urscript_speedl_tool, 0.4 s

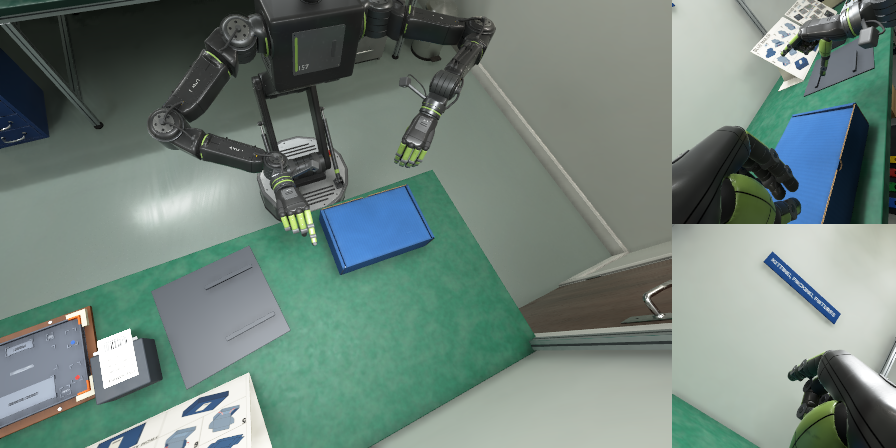R 7 751 276, 32 54 -78, 22 -84 -50, 72, tips 15 -13 123, 15 106 124, 6 43 75, -10 40 67, -22 39 60. L 271 740 530, -12 96 -23, 45 26 86, 4, tips 15 -37 125, 21 -56 126, 4 -57 126, -13 -57 122, -28 -59 109. Base. Camera 1740, 10 92 39, 99 -10 0

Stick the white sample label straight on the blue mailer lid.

speedl(in_tool([-0.002, 0.000, 0.001, 0.00, 0.00, 0.00]), a=5) # right
rq_move(65) # right
set_thumb([0.000, 0.000, 0.000]) # right
set_index([0.000, 0.000, 0.000]) # right
set_middle([0.000, 0.000, 0.000]) # right
set_ring([0.000, 0.000, 0.000]) # right
set_little([0.000, 0.000, 0.000]) # right
speedl(in_tool([0.001, -0.002, 0.001, 0.00, 0.00, 0.00]), a=5) # left
rq_move(245) # left
set_thumb([0.000, 0.000, 0.000]) # left
set_index([0.000, 0.000, 0.000]) # left
set_middle([0.000, 0.000, 0.000]) # left
set_ring([0.000, 0.000, 0.000]) # left
set_little([0.000, 0.000, 0.000]) # left
set_base([0.005, -0.220, 0.022])
